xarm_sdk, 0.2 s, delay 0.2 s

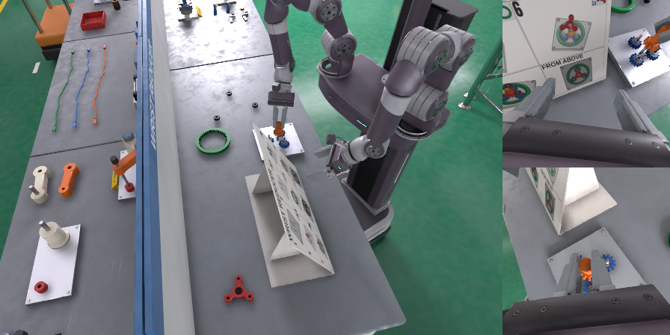R 345 -142 103, 45 52 -72, 76 -65 1, 20. L 357 93 112, 44 -56 -71, -78 -62 1, 94. Base. Camera 873 603 974, -30 -56 -77, -85 52 -4
right.set_servo_cartesian([345.3, -142.3, 103.3, 179.5, -43.7, 49.8])
right.set_gripper_position(178)
left.set_servo_cartesian([356.6, 92.6, 111.6, 179.4, -45.0, -50.9])
left.set_gripper_position(850)
base.move(0.0, 0.0, 0.0)

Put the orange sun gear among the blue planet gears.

right.set_servo_cartesian([347.0, -144.2, 95.5, 179.5, -43.7, 49.8])
right.set_gripper_position(0)
left.set_servo_cartesian([356.6, 92.6, 111.6, 179.4, -44.9, -50.9])
